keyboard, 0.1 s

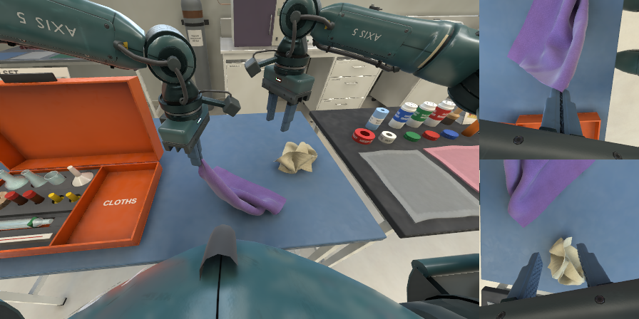R 100 239 373, -3 100 -3, -51 1 86, 49. L -99 271 263, -1 100 1, -19 1 -98, 2. Base. Head -5 46. Camera 455, 0 72 70, 100 0 0

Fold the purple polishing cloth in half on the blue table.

R> a12 f7 w5 q2 L> a3 f3 s3 x1
